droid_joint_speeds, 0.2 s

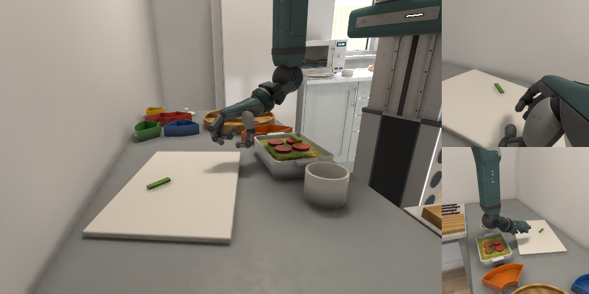R joints 2 70 111 -57 37, 608 11 65, 41 34 -85, 84 -51 19, 14, tips 17 26 107, 17 68 108, 7 43 74. Torso joints 865. Base. Camera 858 515 283, -39 -85 -36, -90 43 -4

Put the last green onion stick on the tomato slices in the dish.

[-0.01, 0.15, -0.78, 0.70, 0.25, 0.85, 0.000, 0.000, 0.000, 0.000, 0.000, 0.000, 0.000, 0.000, 0.000, 0.000, 0.000, 0.000, 0.00]
